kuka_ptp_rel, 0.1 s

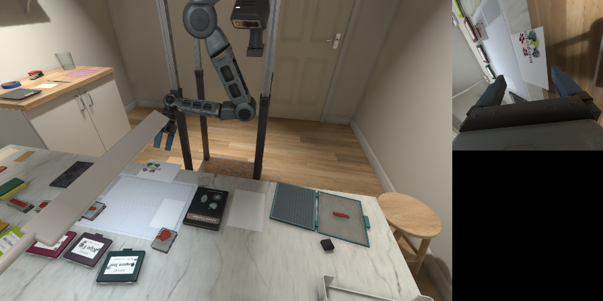R joints 75 -32 12 130 -131 90 12, 434 -197 87, 68 -4 -73, -73 4 -68, 94. Torso joints 470. Camera 1143 280 659, -78 -18 -60, -22 98 -1

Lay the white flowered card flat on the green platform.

PTP_REL {A1 0.03, A2 -0.20, A3 0.19, A4 -0.11, A5 0.16, A6 -0.10, A7 -0.33}
